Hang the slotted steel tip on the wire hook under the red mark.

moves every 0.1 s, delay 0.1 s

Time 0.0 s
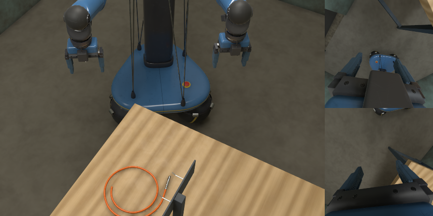C553 R437759489500600500600500508094e445725564 L562759497500600500400500491094e559725573

hold
B501498501
B503494505
B506488509
B508481514
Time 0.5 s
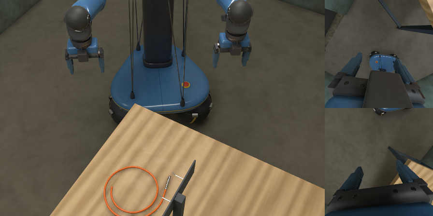C553 R438758486500600500600500510094e443725562 L562759497500600500401500490094e558725572

B511475518
B515470523
B518465527
B519460531
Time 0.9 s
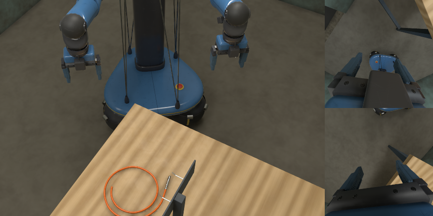C553 R435759475500600500599500517094e436725551 L559759494500600500401500483094e550725569

B521455534
B524451538
B527448540
R499501499 L499500499 B528444542
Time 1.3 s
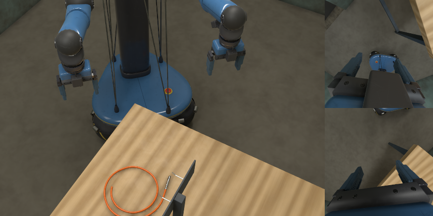C553 R435759459500600500596500526094e429725537 L556759489500600500404500474094e541725564

B529441545
B531439547
B532438548
B532438548
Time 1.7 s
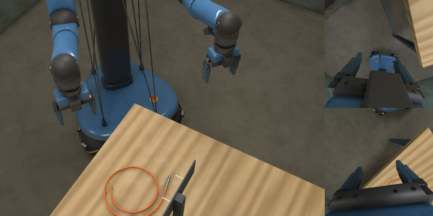C553 R436759435500600500592500540094e420725512 L551759482500600500408500460094e527725555

B532437549
B532436549
B532437549
B531439547
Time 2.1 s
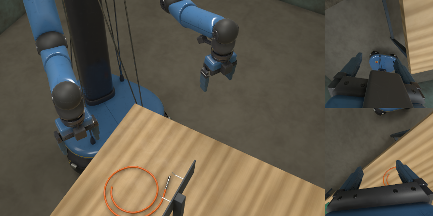C553 R442759410500600500585500553094e414725484 L548759474500600500415500447094e513725542

B530441546
B529443544
B527446542
B525449539
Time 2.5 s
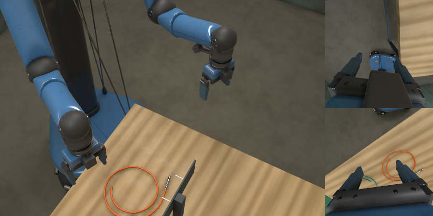C553 R450759387500600500577500564094e412725457 L547759466500600500423500436094e502725528

B523453536
B521457532
B518463528
B516468525
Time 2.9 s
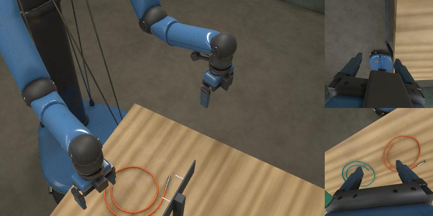C553 R458759371500600500569500572094e414725435 L546759459500600500431500428094e495725516

B513473521
B510478516
B507485511
B504491507
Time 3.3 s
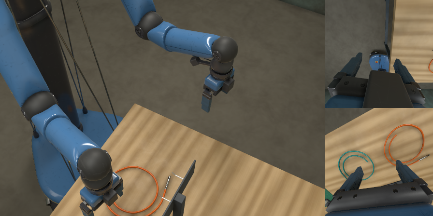C553 R464759362500600500565500576094e416725423 L546759456500600500435500424094e491725509

hold
hold
hold
hold
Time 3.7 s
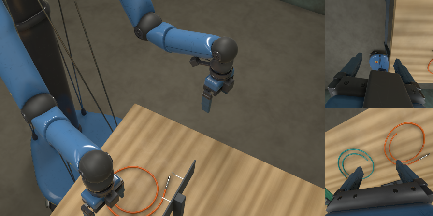C553 R465759362500600500564500577094e416725421 L546759456500600500436500423094e491725508

hold
hold
hold
hold
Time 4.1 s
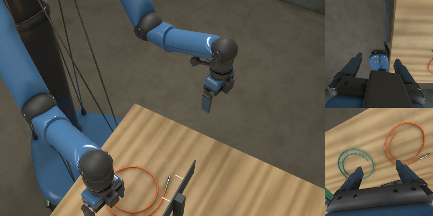C553 R465759362500600500564500577094e416725421 L546759456500600500436500423094e491725508

hold
R507505505499505499460
R514512509499511499460
R520515516500517500460
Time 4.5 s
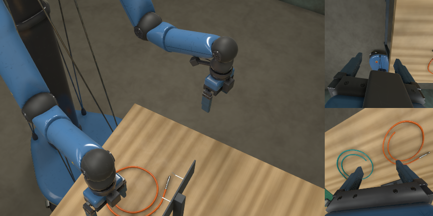C553 R467761363501600499568500573094e416725421 L546759456500600500436500423094e491725508

R524513523500521500500
R527512529500525500500
R528510532501527500466
R529508532500528499500
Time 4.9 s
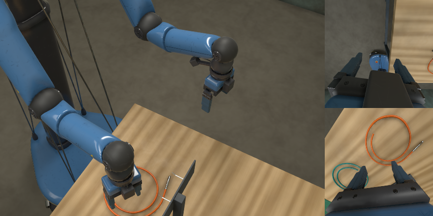C553 R479767376500600500591500541056e421726427 L546759456500600500436500423094e491725508

R529507530500528499500
R531507527500528500500
R533507522500527500500
R532508517501525499500
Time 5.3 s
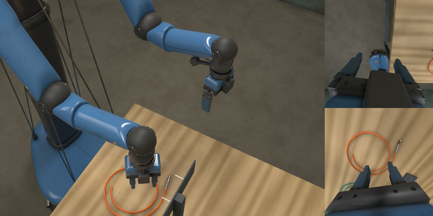C553 R493771387499600499600501500050e427724431 L546759456500600500436500423094e491725508

R527509513501522499500
R520510509500516500500
R514510507500511500500
R507506504500506499500
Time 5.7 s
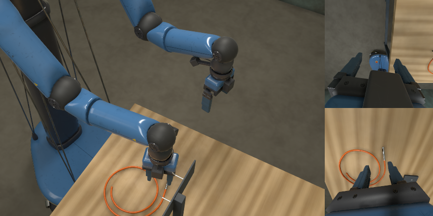C553 R502775392499600500597501475050e433721432 L547759456500600500436500423094e491725508

R502501501500502499500
hold
hold
hold
R504506501500500500470
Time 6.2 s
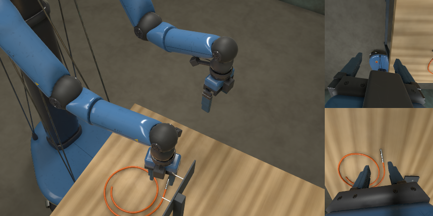C553 R503776392500600500596500472050e434720432 L546759456500600500436500423094e491725508

R508512501
R508517502
R507519502
R505518501
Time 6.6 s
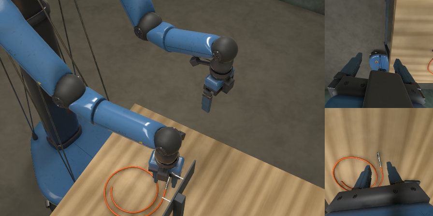C553 R506782393500600500596501472038e436718431 L546759456500600500436500423094e491725508

R502516500
R500512500
R500508500
hold
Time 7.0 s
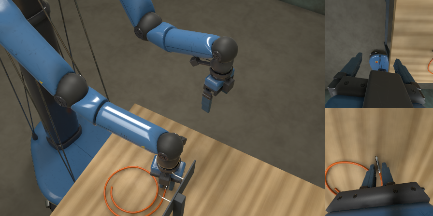C553 R507788393500600500596500472020e438716431 L546759456500600500436500423094e491725508

hold
R499500500500499500480
hold
hold
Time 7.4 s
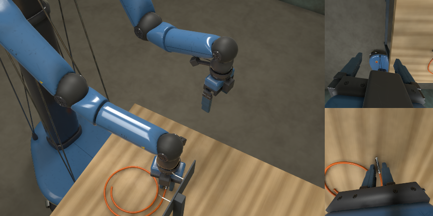C553 R507789393500600500596500473020e438716431 L546759456500600500436500423094e491725508

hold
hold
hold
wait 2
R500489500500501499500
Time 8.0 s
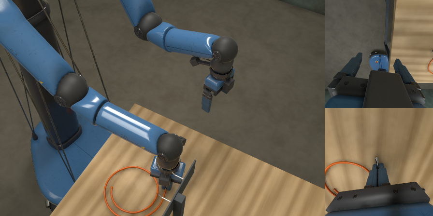C553 R507789393500600500596500473007e438716431 L546759456500600500436500423094e491725508

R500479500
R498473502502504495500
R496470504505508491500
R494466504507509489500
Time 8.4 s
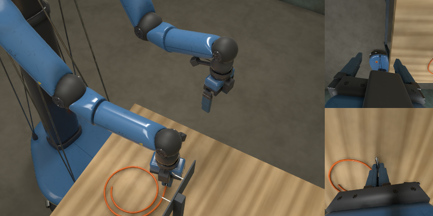C553 R507781393504600501595497470008e435719432 L547759456500600500436500423094e491725508

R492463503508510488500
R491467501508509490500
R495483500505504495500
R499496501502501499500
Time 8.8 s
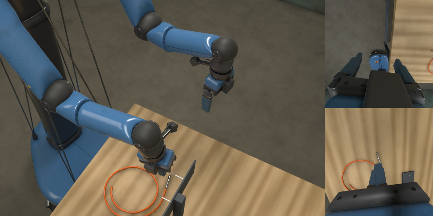C553 R504766394521597510588485456000e426725432 L546759456500600500436500423094e491725508

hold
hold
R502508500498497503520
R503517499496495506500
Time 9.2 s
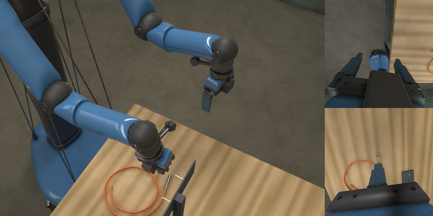C553 R504766394522597511588485455000e426725432 L547759456500600500436500423094e491725508

R505523499495493508500
R506527499494492510500
R506528499493492510500
R506527499494493509500
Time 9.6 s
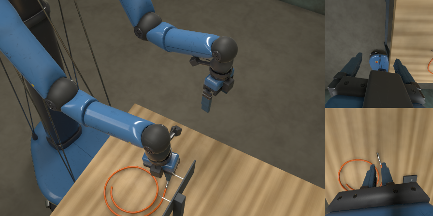C553 R505775394509599506593493464020e431721432 L546759456500600500436500423094e491725508

R504524499496495506500
R501521500
R499515500
R500509500
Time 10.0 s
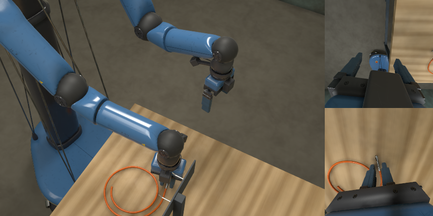C553 R507786394499600500596501472020e438717431 L547759456500600500436500423094e491725508

R500504500
hold
R500501500500500500480
hold
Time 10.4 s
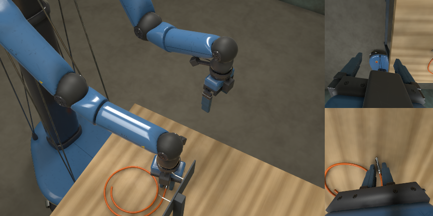C553 R507789394500600500596500472020e438716431 L546759456500600500436500423094e491725508

hold
hold
hold
hold
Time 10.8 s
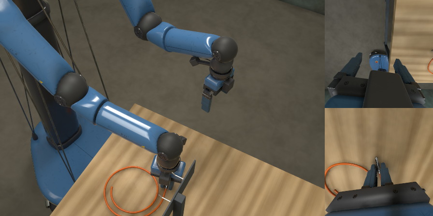C553 R507789394500600500596500472007e438716431 L546759456500600500436500423094e491725508

hold
hold
R500490501
R500480501500501499500
R499473502503504495500
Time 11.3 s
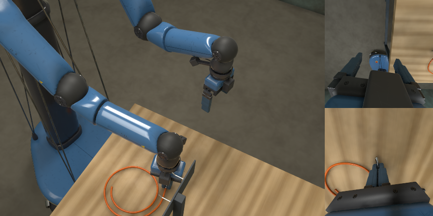C553 R507786394500600500596500472007e437718432 L547759456500600500436500423094e491725508

R497470503505508491500
R494466502507510489500
R491463502509510488500
R490462501510510488500
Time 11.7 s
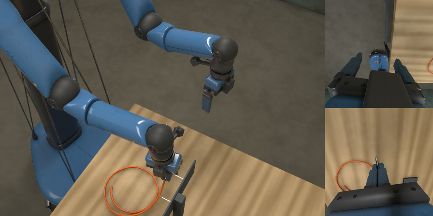C553 R506774395512599506592491462007e430722432 L547759456500600500436500423094e491725508

R489462500510509489500
R488462499510509489500
R488461498511509489500
R488461498511509489500
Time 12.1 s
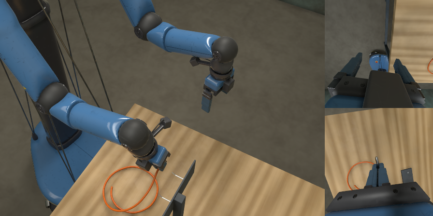C553 R501755395534592518582481445007e420727430 L547759456500600500436500423094e491725508

R489460496511509489500
R491460494511509490500
R493461492512509490500
R495462491512509489500
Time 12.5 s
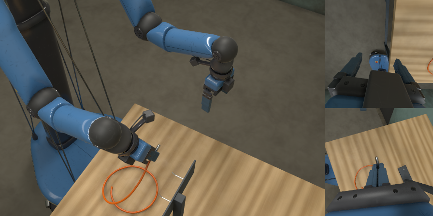C553 R496740393549583525571478433007e417728427 L546759456500600500436500423094e491725508

R496463489512508489500
R496466488512508490500
R497471488512508490500
R497476488512508490500
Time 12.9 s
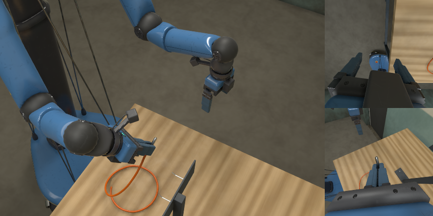C553 R494724388565569532558482421007e414726422 L546759456500600500436500423094e491725508

R497480488512509490500
R498485487512509490500
R498489487512508490500
R499491487512508490500
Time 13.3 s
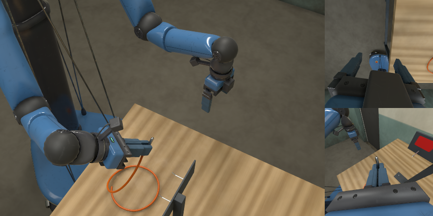C553 R493715382579552533545489411007e410727420 L546759456500600500436500423094e491725508

R499493486513508490500
R500494486513509490500
R501495486512509491500
R503496486511507491500
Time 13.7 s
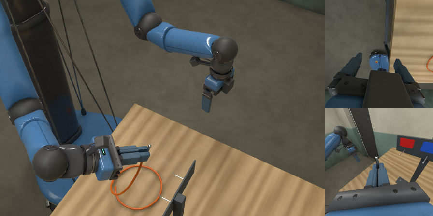C553 R493711376589533531532501405007e406728420 L546759456500600500436500423094e491725508

R504496487509506492500
R504497490507506494500
R503498493506504496500
R501499496503502498500
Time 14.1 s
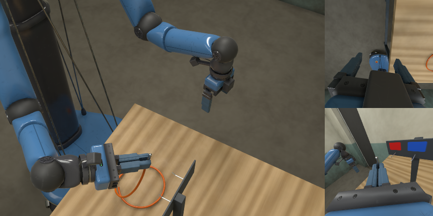C553 R495710371595518525523512404007e404729421 L546759456500600500436500423094e491725508

hold
hold
hold
hold
R505503499
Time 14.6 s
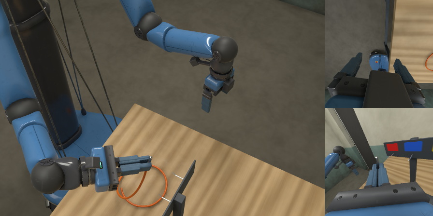C553 R495710369596516524522514403007e404729421 L546759456500600500436500423094e491725508

R510506498
R514508497
R516510495500501500500
R515510495
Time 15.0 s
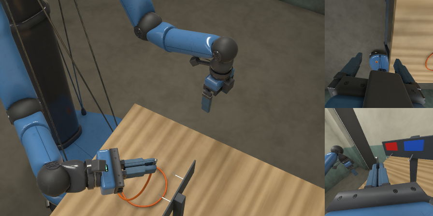C553 R499712369596516524522514404007e406728420 L546759456500600500436500423094e491725508

R513509496500501501500
R509506497
R506504498
R503502499
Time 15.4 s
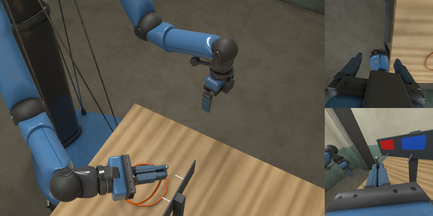C553 R505716366596516523521514403007e408727419 L546759456500600500436500423094e491725508

hold
hold
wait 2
R501499499
R502499498
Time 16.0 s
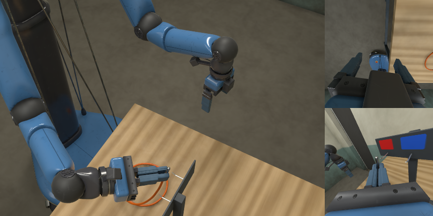C553 R505717366596517523521514403007e409727419 L546759456500600500436500423094e491725508

R502499498
R503500499
R504500499
R504500498
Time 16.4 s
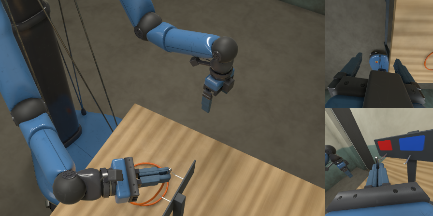C553 R507717365596516523521514403007e409726418 L546759456500600500436500423094e491725508

R504501497
R505502497
R505502497
R506503497
